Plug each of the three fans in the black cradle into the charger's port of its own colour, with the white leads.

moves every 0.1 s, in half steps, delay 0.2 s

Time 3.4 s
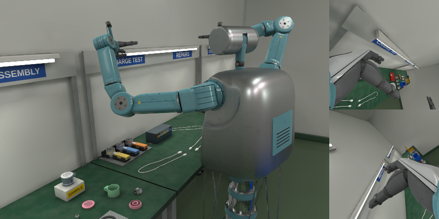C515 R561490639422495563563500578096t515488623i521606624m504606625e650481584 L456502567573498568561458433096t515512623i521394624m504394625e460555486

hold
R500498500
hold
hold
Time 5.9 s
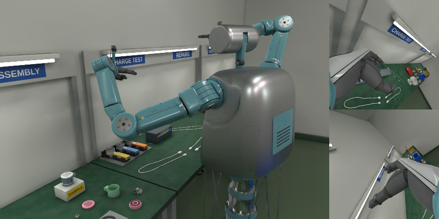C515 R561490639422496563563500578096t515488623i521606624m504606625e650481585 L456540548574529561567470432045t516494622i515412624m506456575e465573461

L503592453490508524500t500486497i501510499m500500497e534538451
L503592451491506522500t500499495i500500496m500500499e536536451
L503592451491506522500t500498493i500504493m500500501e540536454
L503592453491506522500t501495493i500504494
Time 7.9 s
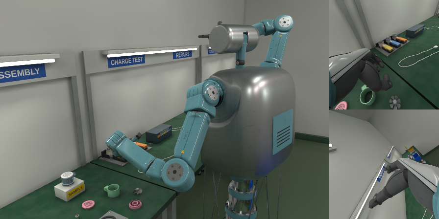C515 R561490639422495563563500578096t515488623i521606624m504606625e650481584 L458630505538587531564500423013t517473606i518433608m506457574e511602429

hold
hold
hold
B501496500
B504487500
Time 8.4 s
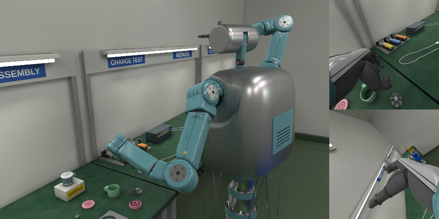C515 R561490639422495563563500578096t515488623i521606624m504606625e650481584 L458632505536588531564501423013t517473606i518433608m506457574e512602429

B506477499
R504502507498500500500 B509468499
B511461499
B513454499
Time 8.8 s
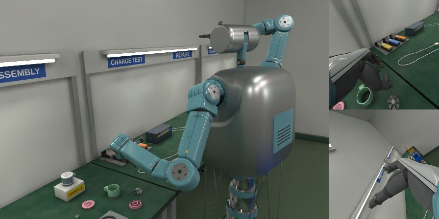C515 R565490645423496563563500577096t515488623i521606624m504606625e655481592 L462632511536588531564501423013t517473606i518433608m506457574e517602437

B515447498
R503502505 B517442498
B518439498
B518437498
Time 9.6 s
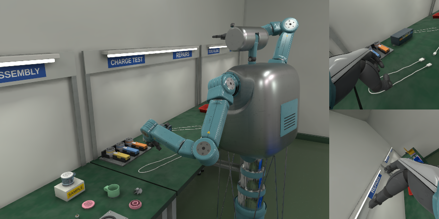C515 R594490690423496564564500577096t515488623i521606624m504606625e685481637 L490632557537588530563501422013t517473606i518433608m506457574e545602484

B514449499
B513455499
B511462499
B508471499
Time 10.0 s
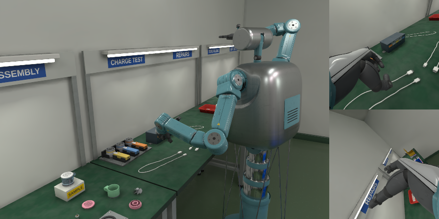C515 R608490711423496564564501577096t515488623i521606624m504606625e698481657 L503632579537588530563501422013t517473606i518433608m506457574e557602504

B506480499
B503489499
hold
hold
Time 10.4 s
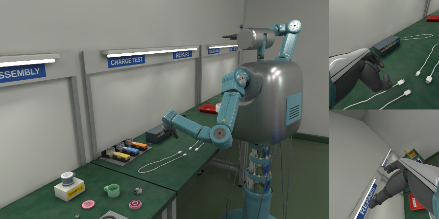C515 R615490722424496564564501576096t515488623i521606624m504606625e704481666 L510632590537588530562501422013t517473606i518433608m506457574e563602513

hold
hold
hold
hold
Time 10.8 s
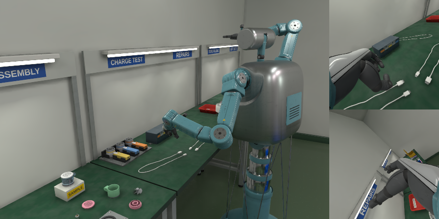C515 R615490721424496565565500576096t515488623i521606624m504606625e704481665 L510632589537588530562501422013t517473606i518433608m506457574e562602513

hold
L500512500
L501526502
L501546502
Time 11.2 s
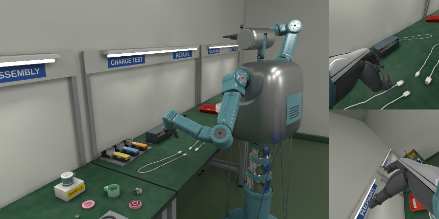C515 R615490722424496565565500576096t515488623i521606624m504606625e704481665 L510632590537588530562501422013t517473606i518433608m506457574e563602513

L500560502
L500566502
L501562504
L501548502500500500500
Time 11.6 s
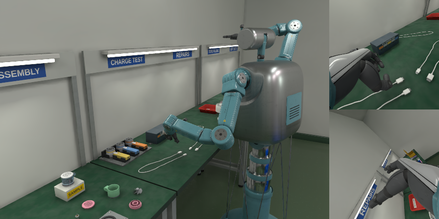C515 R615490722424496565565500576096t515488623i521606624m504606625e704481666 L510642590537588530562501422013t517473606i518433608m506457574e565605516

L502532500
L500514500
hold
hold
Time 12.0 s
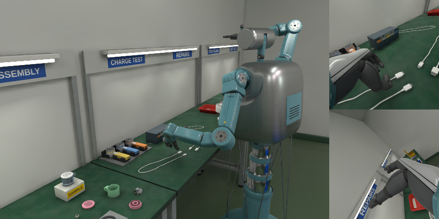C515 R615490722424496565565500576096t515488623i521606624m504606625e704481666 L510651590537588530562500422013t517473606i518433608m506457574e566607518

L509510504500498500500
L519520507500496500500
L527528508498494500500
L529532509499492498500
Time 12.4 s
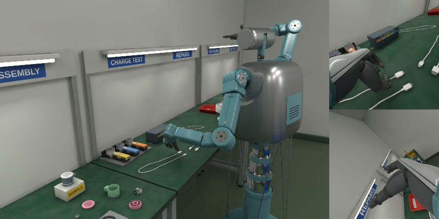C515 R615490722424496565565500576096t515488623i521606624m504606625e704481666 L512653591537588530563500422013t517473606i518433608m506457574e568607518

L521532507
L510528502500498500500
L505520503
L507514506
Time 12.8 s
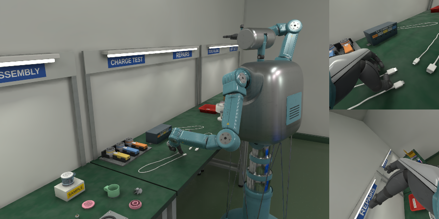C515 R615490722424496565565500576096t515488623i521606624m504606625e704481666 L517659593537588531566499425013t517473606i518433608m506457574e573609519

L508508508
L508506508t500500501
hold
hold
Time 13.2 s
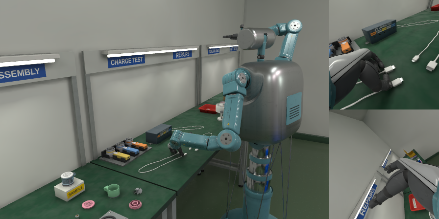C515 R615490722424496565565500576096t515488623i521606624m504606625e704481666 L517661593536588531566499425013t517473606i518433608m506457574e573610520

Lt501500501
hold
hold
Lt500495500i500505500
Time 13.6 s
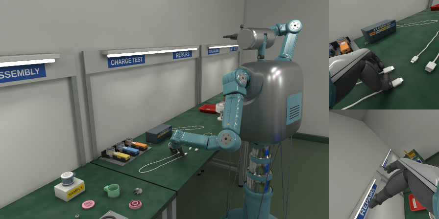C515 R615490722424496565565500576096t515488623i521606624m504606625e704481666 L518661594537588531566499425013t517473606i518433608m506457574e573610520

L504504501
Li500505500
Li500505500
Li500505500
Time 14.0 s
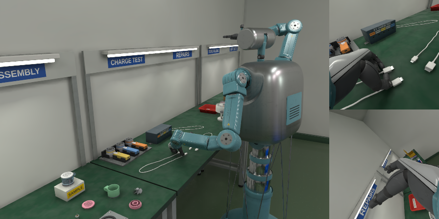C515 R616490722424496565565500576096t515488623i521606624m504606625e704481666 L518661594537588531566499425009t517471607i518437608m506457574e573610520

Lt500497500i501505500
Lt500498500i500501500
Lt500497498i500503498m500500499
Lt500493497i501507497m500500497
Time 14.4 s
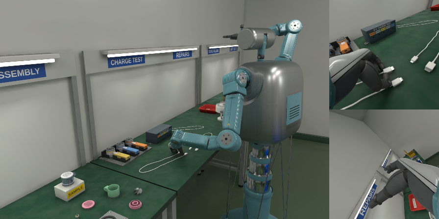C515 R615490722424496565565500576096t515488623i521606624m504606625e704481666 L518661594536588531566499425005t518469607i518441608m506457574e573610520

Lt501491496i502509496
Lm500500497
Lm500500497
L502504500m500500497
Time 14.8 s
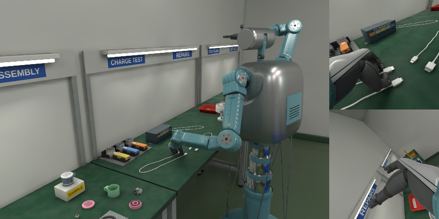C515 R615490722424496565565500576096t515488623i521606624m504606625e704481666 L518662594536588531566500425004t518468606i519441608m506457571e574610520

Lm500500497
hold
Lm500500497
Le487488485
Lm500500497e469470466
Le457460457
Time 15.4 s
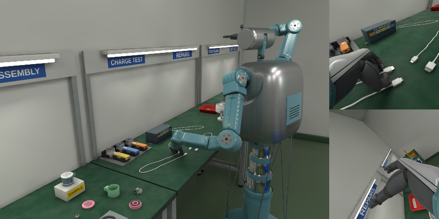C515 R615490722424496565565500576096t515488623i521606624m504606625e704481666 L518662594536588532566500425004t518468607i519441608m506456566e573609519

Le452454458
Lm500499499e449452463
Le448450469
Le450454476
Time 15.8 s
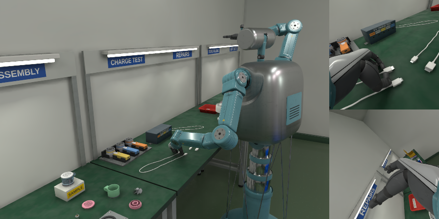C515 R615490722424496565565500576096t515488623i521606624m504606625e704481666 L518661594536588531566500425004t518468607i519441608m506456564e563600510

L502500500
L500494500500498500500
L499486504500492500500
L498478508500486500500t500495497i501507496m500499499e504492493
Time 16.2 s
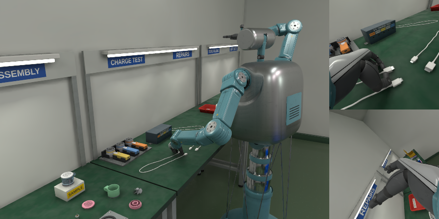C515 R615490722424496565565500576096t515488623i521606624m504606625e704481665 L518661594536588532566500425004t518467607i519441608m506456563e557594507

L500474516500476500500t500497498i500505497
L499472522500470500500
L498474524502466500500m500500501
L496474524502464500500
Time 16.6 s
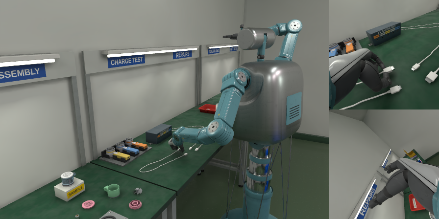C515 R615490722424496565565500576096t515488623i521606624m504606625e704481666 L518656598531588537577500437005t518468607i518441608m506455562e561595507

L496474524500462500500
L496474524500462502500
L498478526500462502500
L497482528500462502500
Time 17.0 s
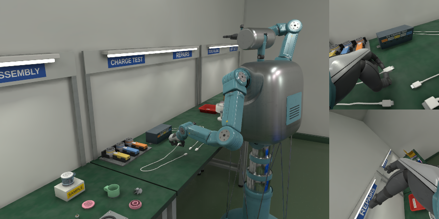C515 R615490722424496565565500576096t515488623i521606624m504606625e704481666 L517650603519588544591500460005t518468607i518441608m506455563e575606514

L497490530500462500500
L496494534500464500500e539534571
L496498536500464502500e526526564
L496500536500464502500e520522562
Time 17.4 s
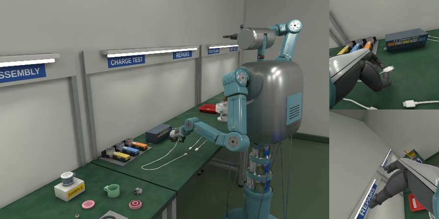C515 R615490722424496565565500576096t515488623i521606624m504606625e704481665 L516648609506587548599500486005t518468607i518441608m506455563e586616529

L496500536498462501500e517520566
L498500536498462501500e513516567
L498500536500464502500e510512564
L496500536500464500500e503510564
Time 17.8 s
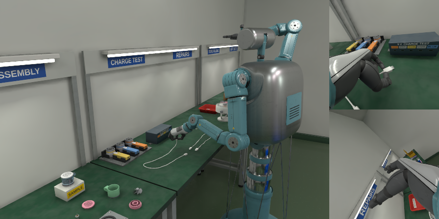C515 R615490722424496565565500576096t515488623i521606624m504606625e704481665 L514648617492588547599501514005t518468607i518441608m506455563e590620543

L496502536500462500500e497508565
L495502538500462502500e492504562
L496504536500464502500e486502560
L496508536500464500500e482498559
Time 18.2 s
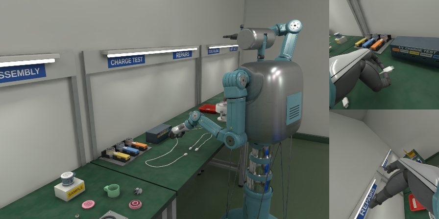C515 R615490722424496565565500576096t515488623i521606624m504606625e704481665 L513648625480588544592502540005t518468607i518441608m506455563e589621556

L498512536500462500500e477496560
L498514536498462500500t499497498e473492561
L496516534498464500500e471490561
L496514534500464500500e471486563
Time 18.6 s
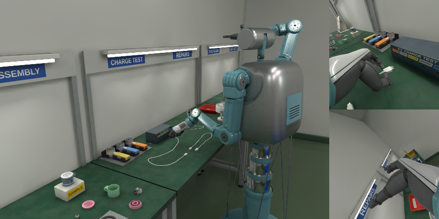C515 R615490722424496565565500576096t515488623i521606624m504606625e704481666 L512650632468588536577502563005t518467607i518441608m506455563e585620569

L497514532500466500500e469484561
L497512532500468500500e468482556
L496510524500476500500e473484543
L499506514500484500500e481488528
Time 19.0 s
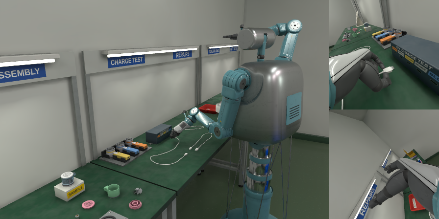C515 R615490722424496565565500576096t515488623i521606624m504606625e704481666 L511653639460588527559502581005t518467607i518441608m506455563e578617582

L499502506
L500500502
L500500500500500500500
hold
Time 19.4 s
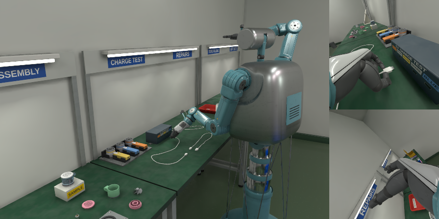C515 R615490722424496565565500576096t515488623i521606624m504606625e704481665 L510654641458588524553503585005t518467607i518441608m506455563e576616586

hold
L495500505
L483500512500496500500e473490512
L473500520500494500500e455482518
L466500523500494500500e451478523
L471500520e460480521
L476500513e470484513
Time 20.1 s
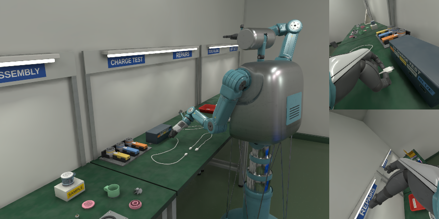C515 R615490722424496565565500576096t515488623i521606624m504606625e704481666 L506654644457588522551503586005t518467607i518441608m506455563e568612589

L486500509e480490506
L491498504e485494503
L496500501e490498500
hold
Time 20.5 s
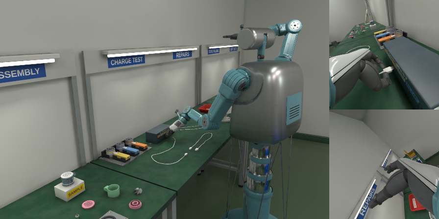C515 R615490722424496565565500576096t515488623i521606624m504606625e704481666 L502654646457588522550503587005t518467606i518441608m506455563e564610591

L500500502t500498499i501506497
hold
hold
Lt500496498i502507496m500501501
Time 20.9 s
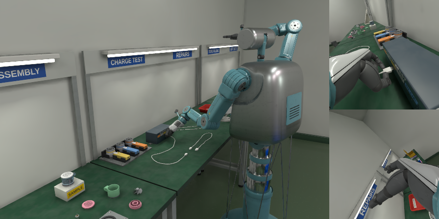C515 R615490722424496565565500576096t515488623i521606624m504606625e704481666 L502654646457588522550503587005t517467606i518441608m506455563e563610591

Lt500491496i502512494
L497500503500498500500t501485492i503517490
L495500505500496500500t502483490i504519488e488492507
L493500504500496500500t501487493i503515491m500499498e482490508
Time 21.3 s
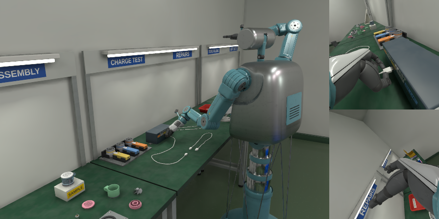C515 R615490722424496565565500576096t515488623i521606624m504606625e704481666 L502654646457587522550503587004t517467607i518441608m506456564e563610592

L490498506500496500500t502485492i503517489e484488508
L490498508500496500500t503483490i504519487
L490498508t504480488i504521485
Lt505478487i505523483
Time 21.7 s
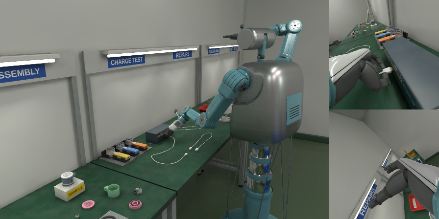C515 R616490722424496565565500576096t515488623i521606624m504606625e704481665 L501654647456588520547503588004t515467606i519441609m506455563e560608593

Lt506476484i506525480
hold
L492498506500500500500
hold
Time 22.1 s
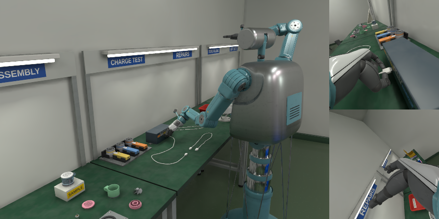C515 R616490721424496565565500576096t515488623i521606624m504606625e704481666 L501654647456588520546503589004t515467606i518441609m506455562e560607593

hold
L490500508502500500500
L488498509504498501500
L487498511504498499500
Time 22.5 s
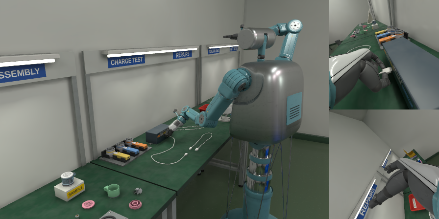C515 R616490721424496565565500576096t515488623i521606624m504606625e704481666 L501654647456588520546503589004t515467606i518440609m506455562e560607594

L485498513504498499500
L482498514
L482498514
L487498511502500500500
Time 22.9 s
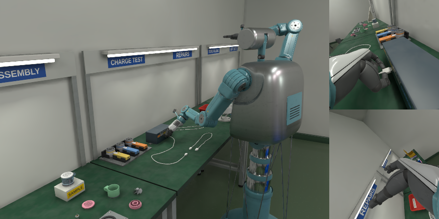C515 R616490721424496565565500576096t515488623i521606624m504606625e704481666 L500654648457588521544500590004t515466606i518440609m506455562e560606595

L489498510
L490498508
L488498509
hold
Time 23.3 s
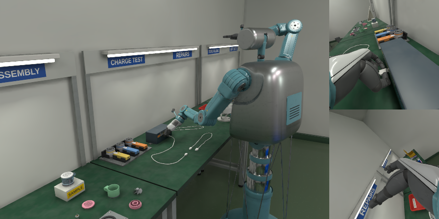C515 R616490721424496565565500576096t515488623i521606624m504606625e704481666 L498654649456587521544500590004t516466606i518440609m506455562e559605596

hold
L495500505500500500500
hold
hold
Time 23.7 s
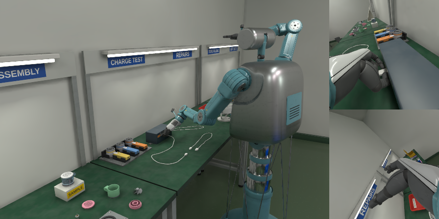C515 R616490722424496565565500576096t515488623i521606624m504606625e704481666 L497654649456587521544500590004t516467606i518440609m506455562e559605597

L498500501
L500500500t504481489i504520487
Lt501493497i501508497
L500500500t500501500i500499500
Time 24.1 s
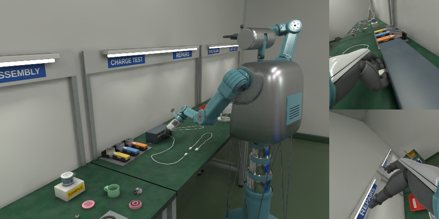C515 R615490722424496565565500576096t515488623i521606624m504606625e704481666 L497654649456587522544499590004t516467607i518440609m506455562e559605596

Lt500502500
Lt500502500i500498500
Lt500503500i500498500
Lt500506501i499493499m500501502
Lt501505500m500501505
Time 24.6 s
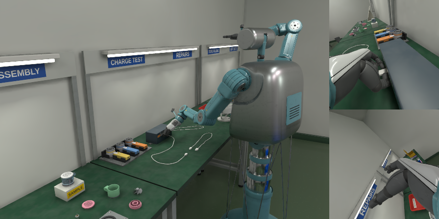C515 R615490722424496565565500576096t515488623i521606624m504606625e704481666 L497654649456587522544500590007t515469607i518439609m506455562e559605596

Lt501502499i499496499m500501506
Lt502500499m500500506
Lm500500506
L507500496m500500505
